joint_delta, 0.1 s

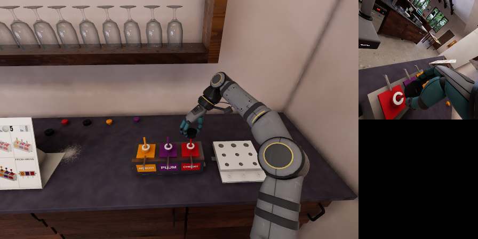R joints 34 50 65 59 -4 94 -91, 499 88 214, -2 5 -100, -36 93 5, 39, tips 14 13 104, 17 64 105, 4 65 105. Torso joints 579. Base. Camera 26 155 662, 78 -3 -63, -4 -100 0

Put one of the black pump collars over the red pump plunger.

R510505497529497475490485t499510499i500496500m500496499 B500500500
